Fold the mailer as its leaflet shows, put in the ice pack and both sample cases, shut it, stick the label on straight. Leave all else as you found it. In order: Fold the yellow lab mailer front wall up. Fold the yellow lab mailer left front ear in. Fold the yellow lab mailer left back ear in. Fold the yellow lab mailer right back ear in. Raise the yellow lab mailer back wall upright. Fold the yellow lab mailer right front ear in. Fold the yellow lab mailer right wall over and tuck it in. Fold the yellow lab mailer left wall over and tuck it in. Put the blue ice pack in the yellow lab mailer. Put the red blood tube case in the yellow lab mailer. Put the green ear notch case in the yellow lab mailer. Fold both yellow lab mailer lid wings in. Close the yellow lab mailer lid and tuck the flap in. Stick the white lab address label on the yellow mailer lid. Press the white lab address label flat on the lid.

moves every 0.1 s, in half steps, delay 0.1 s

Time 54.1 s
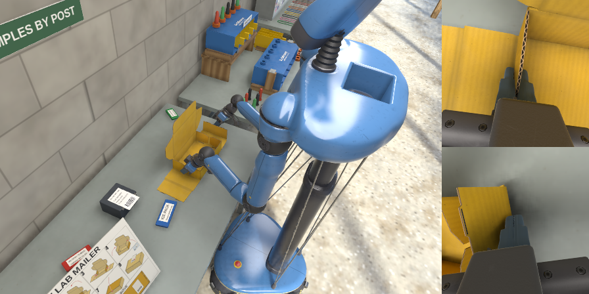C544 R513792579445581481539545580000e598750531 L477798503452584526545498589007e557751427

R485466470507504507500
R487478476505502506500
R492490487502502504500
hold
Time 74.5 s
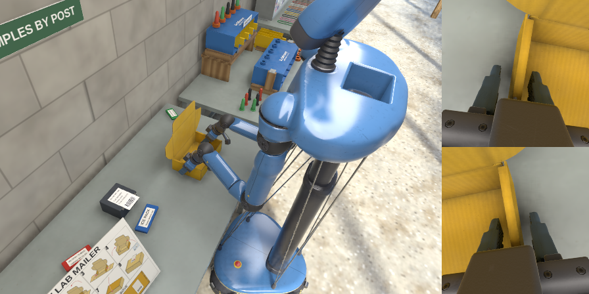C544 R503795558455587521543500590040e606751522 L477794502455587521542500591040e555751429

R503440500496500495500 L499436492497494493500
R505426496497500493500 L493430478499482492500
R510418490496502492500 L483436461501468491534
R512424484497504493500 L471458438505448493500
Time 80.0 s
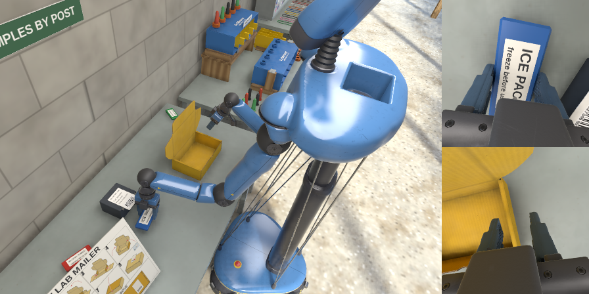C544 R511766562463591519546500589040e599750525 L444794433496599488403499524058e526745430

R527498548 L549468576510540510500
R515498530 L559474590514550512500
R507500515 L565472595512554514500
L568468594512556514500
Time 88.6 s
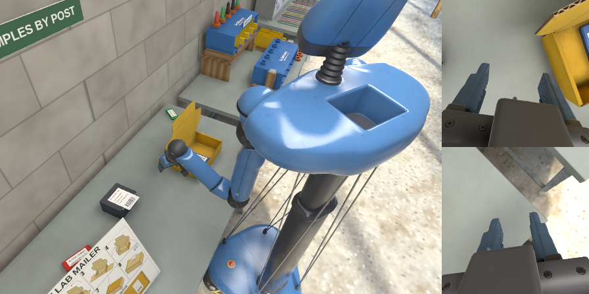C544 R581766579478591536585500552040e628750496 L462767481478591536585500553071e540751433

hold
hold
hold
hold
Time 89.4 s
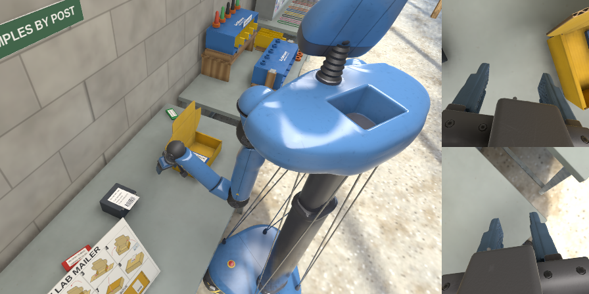C544 R581767579478591536585500552040e628750496 L459767478475590535581500559071e540751433

L436508423500456498500
L426510412498450498500
L425510408498446498500
L425508406498446500500
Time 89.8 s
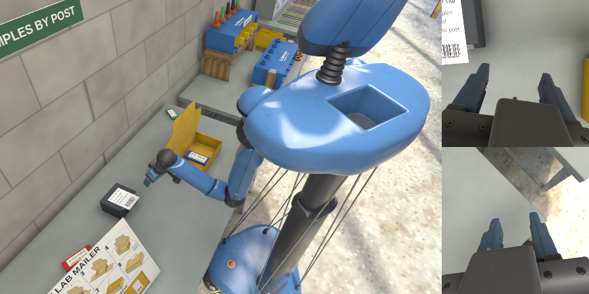C544 R581766579478591536585500552040e628750496 L444769460467591525557498582071e536751433

L425508406498446500500
L425508406500446498500
L427510406500446498500
L427510406498446500500
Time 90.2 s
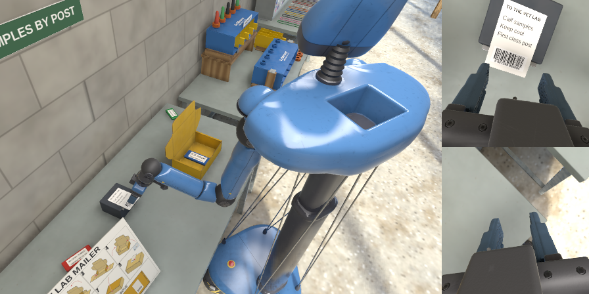C544 R581767579478591536585500552040e628750496 L428771440461592510519497598071e526750433

L427508408498448500500
L427508408498448498500
L427508406498446498500
L429508406498446500500
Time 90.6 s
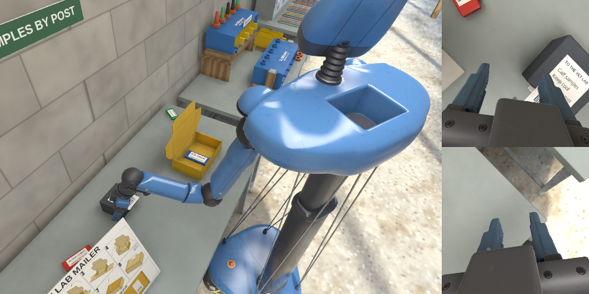C544 R581767579478591536585500552040e628750496 L413774419462592494479498598071e512746430

L429508406498446500500
L431508410498448498500
L438506419498454498500
L447504432498460500500
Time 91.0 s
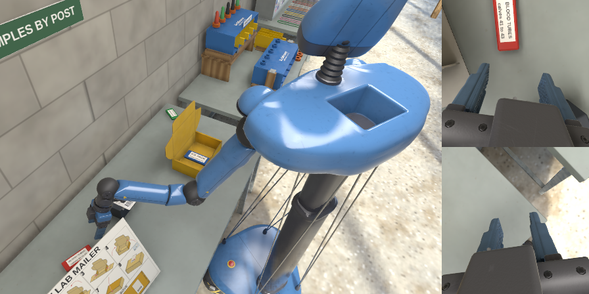C544 R581766579478591536585500552040e628750496 L398776399469593479443500582071e495739425

L464502451500470500500
L476500470500482500500
L489500487
L496498498500498502500
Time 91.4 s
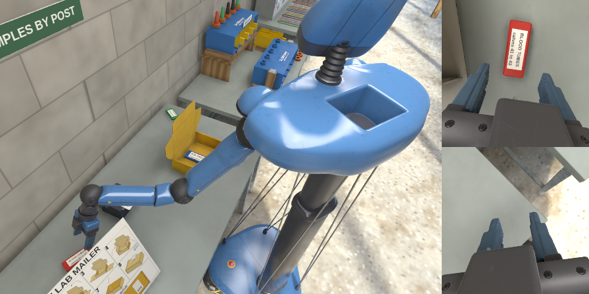C544 R581766579478591536585500552040e628750496 L391777389474593474428500570071e484730421

hold
hold
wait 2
L502500502
hold
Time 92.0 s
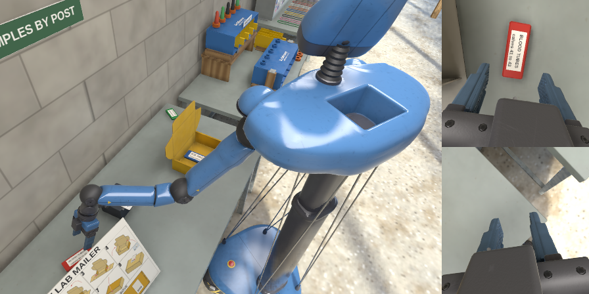C544 R581766579478591536585500552040e628750496 L390776389474593474428499570071e484730421

hold
hold
L500512500
L500526500
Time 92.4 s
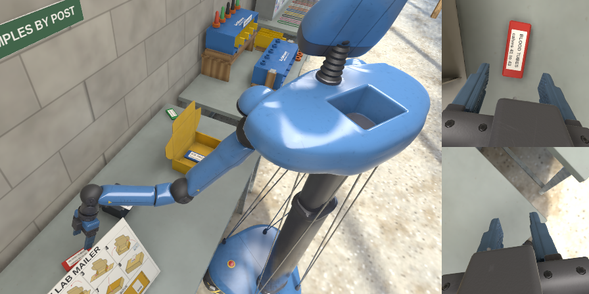C544 R581766579478591536585500552040e628750496 L391777389474593474428499570071e484730421

L498544500498498498500
L496560500
L494566498500498500500
L492564493
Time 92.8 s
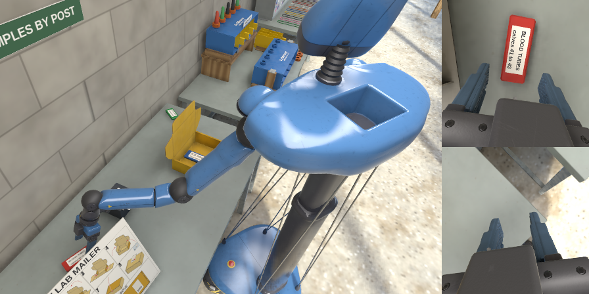C544 R581766579478591536585500552040e628750496 L390788389475593473428501569071e483730421

L493550491
L494536494
L494522494
L496514496
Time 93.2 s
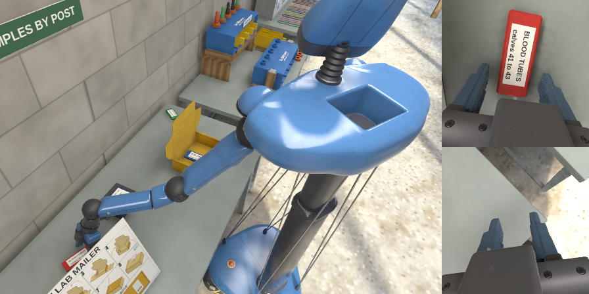C544 R581766579478591536585500552040e628750496 L388798388475593473427501568071e480727420

hold
hold
L500500500500500500496
hold
hold
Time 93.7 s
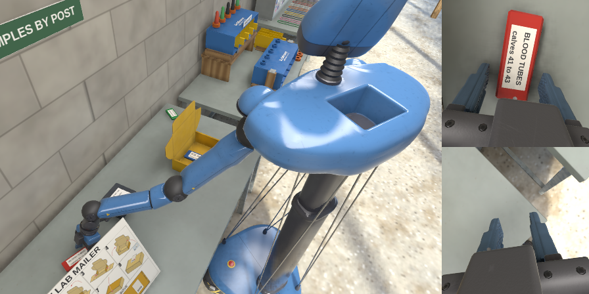C544 R581767579478591536585500552040e628750496 L388799387475593473427500568071e479726419

hold
L502498500500500500496
hold
L500500500500500500496
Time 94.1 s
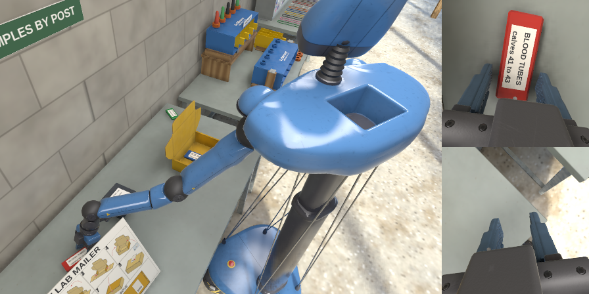C544 R581766579478591536585500552040e628750496 L388799387475593473427500568063e479726419

hold
L500500500500500500496
hold
L500498500500500500496
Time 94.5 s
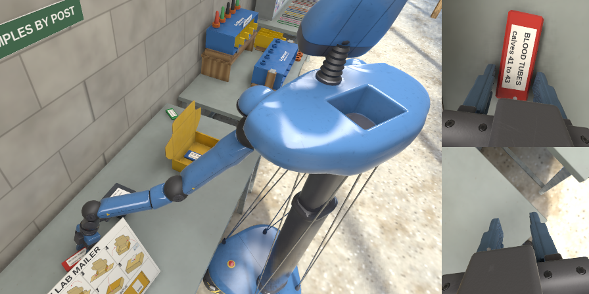C544 R581766579478591536585500552040e628750496 L388800387475593473427501568055e479726419

L500498500
L500500500500500500496
hold
L500498500500500500496
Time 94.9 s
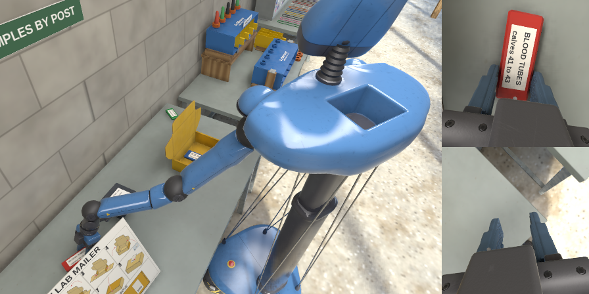C544 R581766579478591536585500552040e628750496 L388800387475593473427501568047e479726419

hold
L500500500500500500496
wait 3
L502490500
L502480500
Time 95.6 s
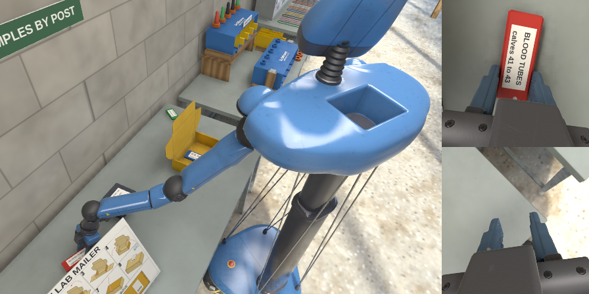C544 R581766579478591536585500552040e628750496 L388799387475593473427501568044e478725419

L502464506500500502500
L501446514500502504500
L508432531498504506500
L516426547497506510500
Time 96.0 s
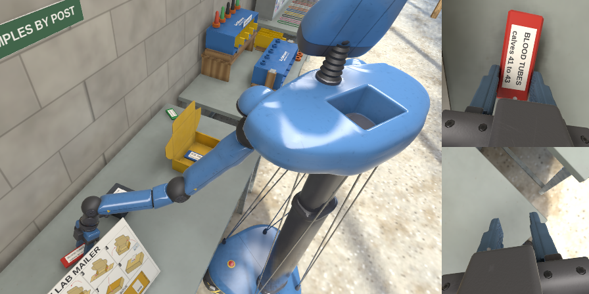C544 R581766579478591536585500552040e628750496 L388792389473592473428499569044e482729421

L529428566497508512500
L544432578495510514500
L562442583495512512500
L574454582495512510500
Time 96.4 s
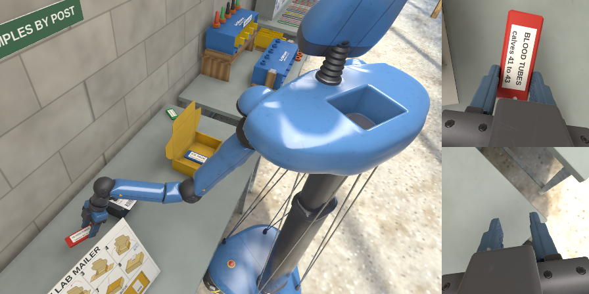C544 R581766579478591536585500552040e628750496 L394776402464589472432495573044e494738427

L584466579495512508500
L593474575496514506500
L597482574498514504500
L599488572498514502500
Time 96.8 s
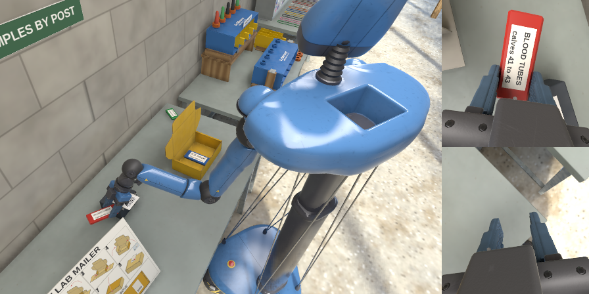C544 R581767579478591536585500552040e628750496 L412768420455585473440494580044e513747433

L601494572496514502500
L603498572496514500500
L603500570496516500500
L601502570496518498500
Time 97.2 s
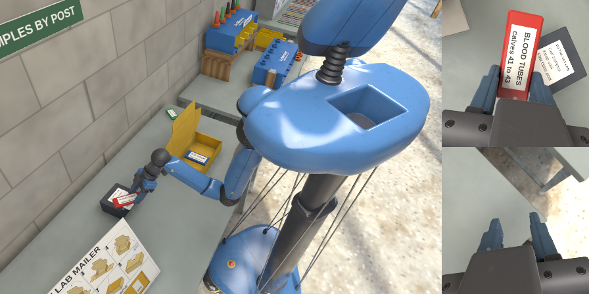C544 R581767579478591536585500552040e628750496 L434766436451584476449495586044e533750434

L601504572498518498500
L601506574498520498500
L600510578496522496500
L598512582496524494500
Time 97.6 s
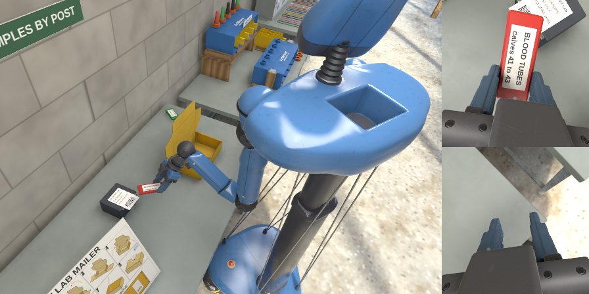C544 R581767579478591536585500552040e628750496 L456766452449584481461498592044e549750427

L594514585498526494500
L587514591498530494500
L581516598499536490500
L570518606499542488500
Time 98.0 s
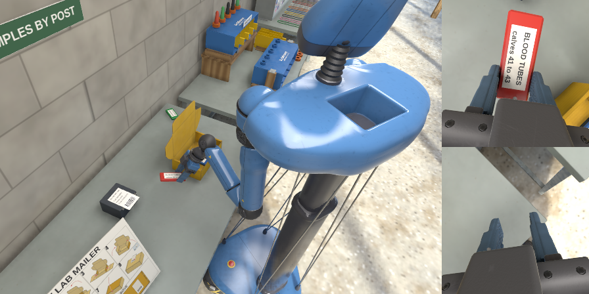C544 R581766579478591536585500552040e628750496 L477768471449585489480501598044e551749418

L555522615499548486500
L539522619499552484500
L521520614499552484500
L509518599501546486500
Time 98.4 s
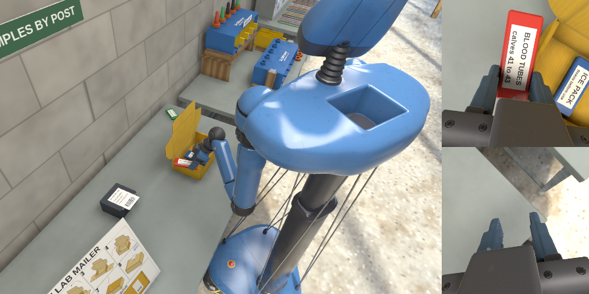C544 R581766579478591536585500552040e628750496 L489772494456590504515503599044e544750424

L503512572501536490500
L499506546500524494500
L498502522
hold
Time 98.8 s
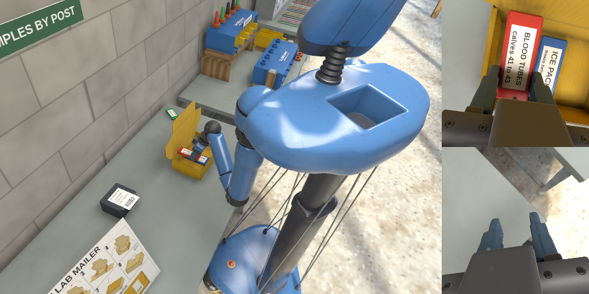C544 R581767579478591536585500552040e628750496 L490775511466593514541501591044e539751434

L500500500502502500500
hold
L500500500500500500500
hold
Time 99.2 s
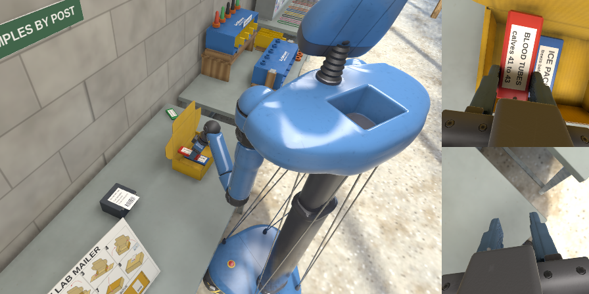C544 R581766579478591536585500552040e628750496 L490775511466593516542500591044e539751434

L498506500
L498514500
L498526500
L498538500
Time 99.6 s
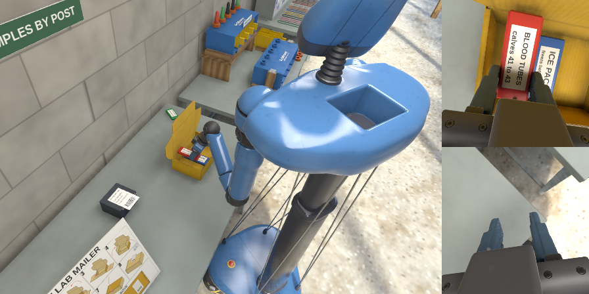C544 R581767579478591536585500552040e628750496 L489777511466593515542500591044e539751434

L498550500
L498560500
L500560500
L500554500
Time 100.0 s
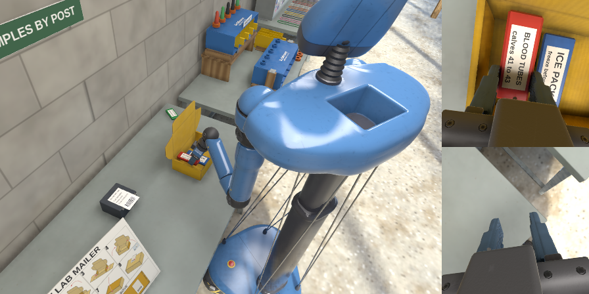C544 R581766579478591536585500552040e628750496 L489788512466593515542500591044e541751431

L500542500
L500530498
L502518498
L500508500500500502510
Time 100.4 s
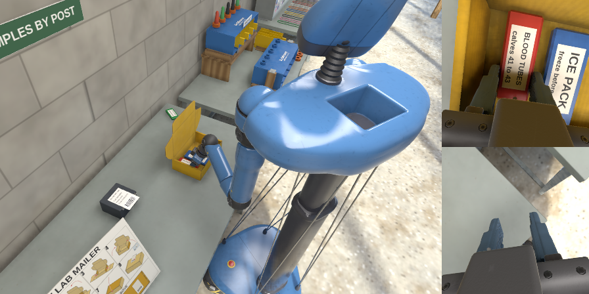C544 R581767579478591536585500552040e628750496 L489798511466593516542500591044e541751430

L500502500500500502508
hold
hold
hold
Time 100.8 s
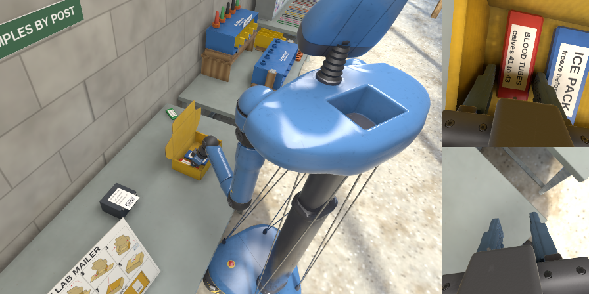C544 R581766579478591536585500552040e628750496 L489799511466593515542500591054e541751430

hold
hold
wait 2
R505500492500500500536 L500492500
R511500483 L500482500
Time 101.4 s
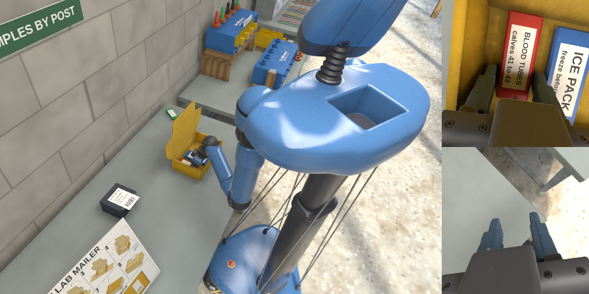C544 R581767579478591536585500552040e628750496 L489799511466593515542500591052e541751430

R521498467 L502466500
R528498454 L504452498
R530500450 L504440498
R530500452 L502432498
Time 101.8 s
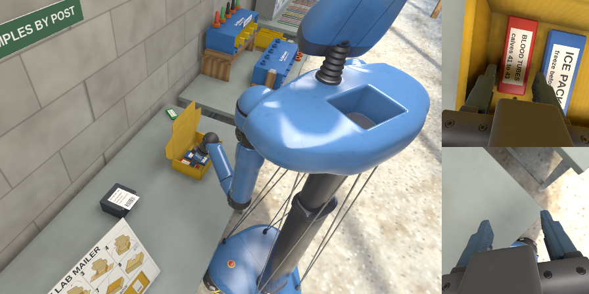C544 R585766572478591536585500552075e632751489 L489792511466593516542500591052e541751430

R521500463 L502424498
R512500477 L502420500502500502500
R505500490 L500424502504500502500
R502500498 L500434502504500502500
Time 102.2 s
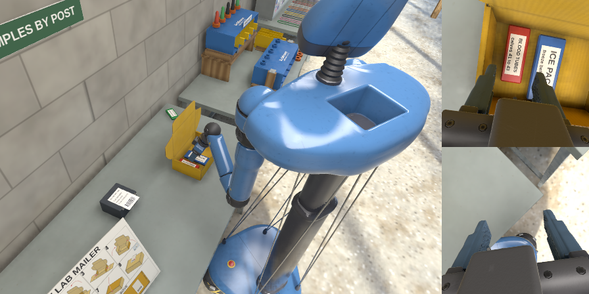C544 R590766564478591536585500552076e636750481 L490775511465592517542500591052e540751433

L498450502504500502500
L498468502504502502500
L500486500
L500496500
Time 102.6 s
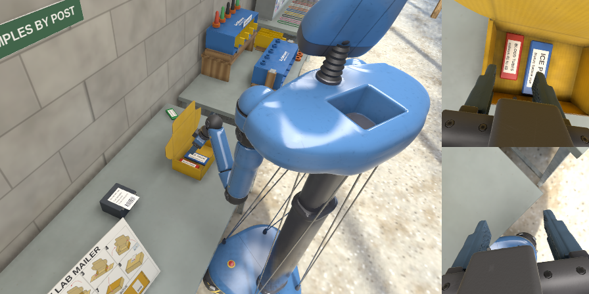C544 R590766564478591536585500552076e637750480 L489764511464591520543498590052e538751436

hold
hold
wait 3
R502500502
hold
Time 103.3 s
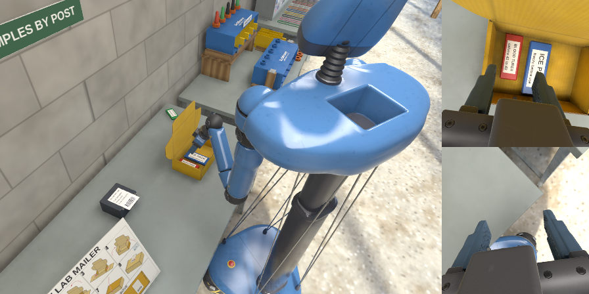C544 R590766564478591536585500552076e637750480 L489764512463591520543498590052e538751437

hold
hold
B500499502
B501497509
B501495518
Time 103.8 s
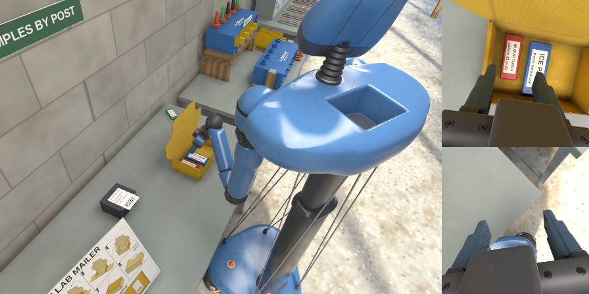C544 R590767564478591536585500553076e636750481 L489764511463591520543498590052e538751437

B502492528
B502489537
B503486545
B503484553
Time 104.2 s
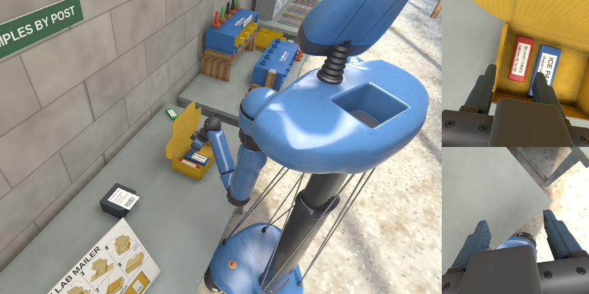C544 R583766566475591534581500559076e636750486 L487764505462591517535498593052e542751434

B504482560
B504481566
B505480571
B505479575
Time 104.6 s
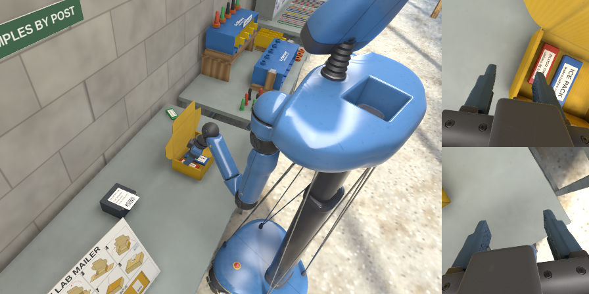C544 R567767567469591529569500573076e633750498 L483764490460591510518498598052e550751430

B506477578
B506476579
B506477580
B505477579
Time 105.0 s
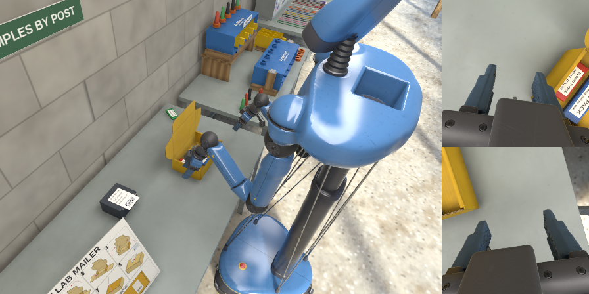C544 R545766564463591521550500587076e626750513 L482764469458591500495497600052e561751427

B505478577
R500498497 B505478574
B505480570
B505481565
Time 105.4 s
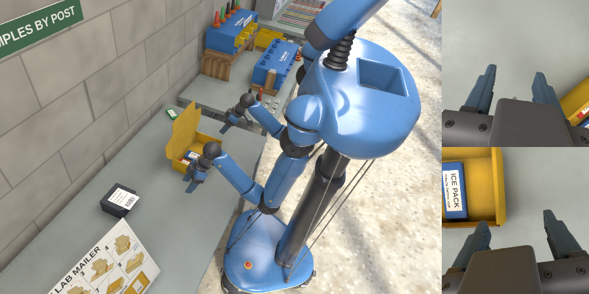C544 R525766556459591512528500596076e616750525 L486764449460591490471498596052e573751427

B504483559
B503485552
B503487544
B502489536
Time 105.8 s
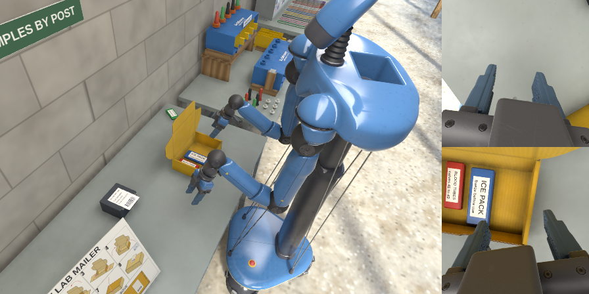C544 R511767547458591504510500600076e606750533 L492764435462591483454498589052e582751428

B501492527
B501495517
B501498508
hold
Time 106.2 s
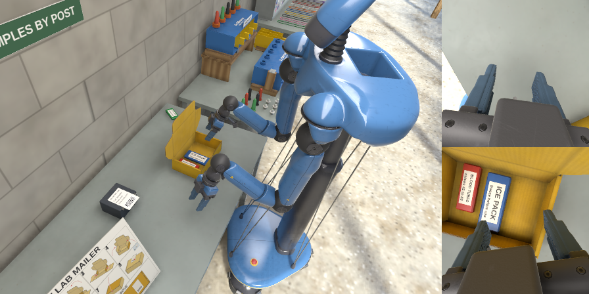C544 R505766542458591500501500600076e601750536 L496764428464591480447498585052e586751430

hold
hold
hold
hold
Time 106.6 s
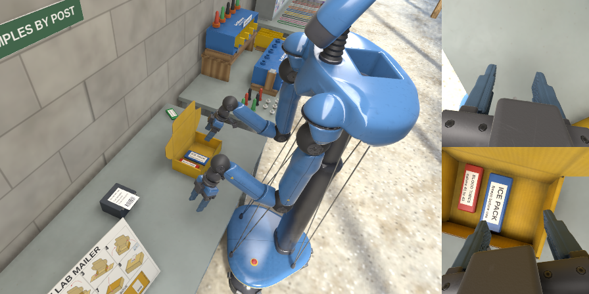C544 R505766541458591500501500600076e600750536 L496764428464591480446498584052e586751430

R503502514500502500500
R506504529500504500500
R513506550501506497500
R518508574501510497500
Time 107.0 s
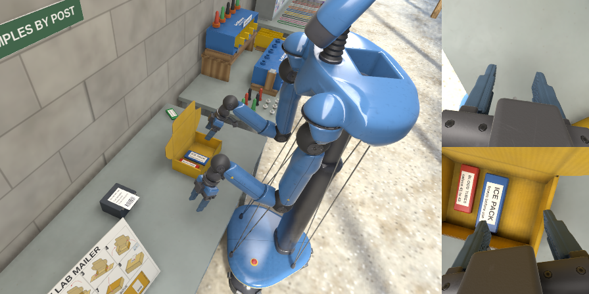C544 R506767544458591501502500600076e601750536 L496764428464591480446498584052e586751430

R518512594501512497500
R517514606500514496500
R512510613500516496500
R503508614502518495500
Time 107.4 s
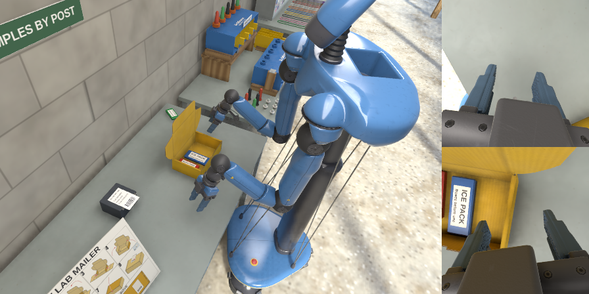C544 R509769564460592504510500599076e599750534 L496764428464591480446498584052e586751430

R490506611502520495500
R475504608502524495500
R457498599502526495500
R441494590500526496500
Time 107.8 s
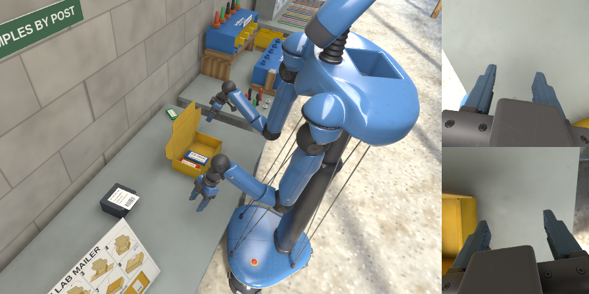C544 R507771588465593510525500597076e587751540 L496764428464591480446498584052e586751430

R423492577501528497500
R411492563501530497500
R400494546498532496500
R395496532498536496500
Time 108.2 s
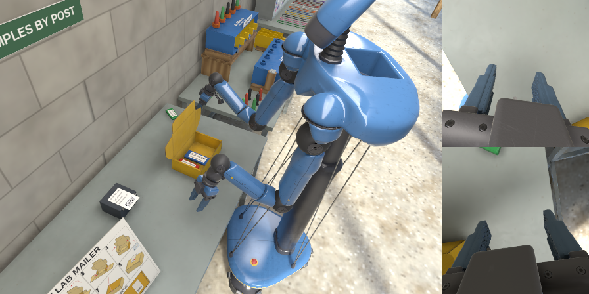C544 R491770605470594516545499589076e569746553 L496764428464591480446498584052e586751430

R391506521498540496500
R394514513496542497500
R406522506497544499500
R420526503497540499500
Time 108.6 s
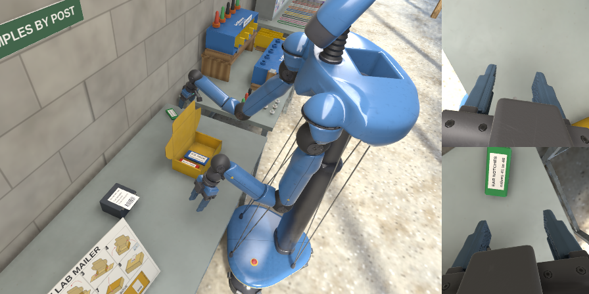C544 R469772611479596521569499573076e548737561 L496764428464591480446498584052e586751430

R445522499497530499500
R466514495498520501500
R484506495498510501500
R495500498500504500500
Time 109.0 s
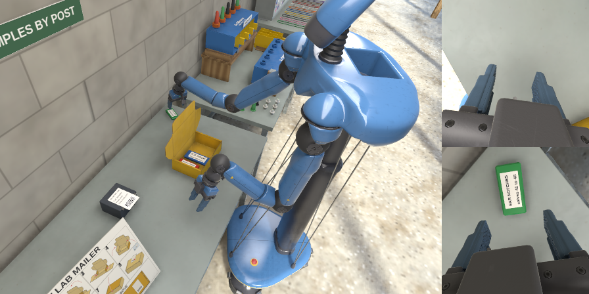C544 R456777611485596523584500554076e537728563 L496764428464591480446498584052e586751430

hold
hold
R498510501
R497524504
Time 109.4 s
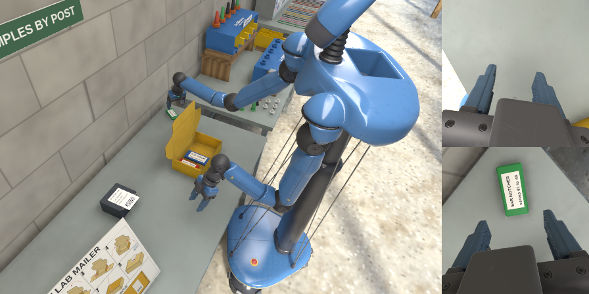C544 R456777611486596523585500553076e536727563 L496764428464591480446498584052e586751430

R495544507
R492558511
R493566513
R493564513501500502500
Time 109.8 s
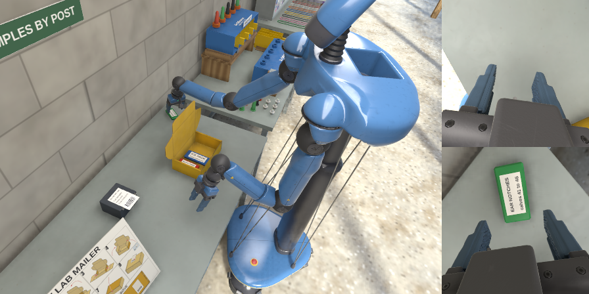C544 R454786613486596523585500553076e535726564 L496764428464591480446498584052e586751430

R494552510
R495536507
R497522506
R497512504
